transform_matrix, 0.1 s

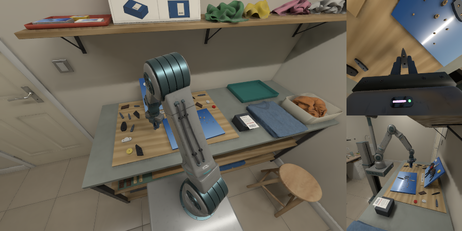R 499 120 918, -1 0 -100, -64 -77 1, 17. Base. Head -14 47. Camera 1 130 1543, 66 -17 -73, -25 -97 0
matrix: 0.772 -0.636 -0.010 0.499 -0.636 -0.772 0.002 0.120 -0.009 0.005 -1.000 0.918; gripper: 0.017
base: 0.000 0.000 0.000
head: -0.253 0.821

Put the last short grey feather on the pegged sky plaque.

matrix: 0.470 -0.883 -0.007 0.498 -0.883 -0.470 0.005 0.062 -0.007 0.004 -1.000 0.925; gripper: 0.000
head: -0.252 0.822
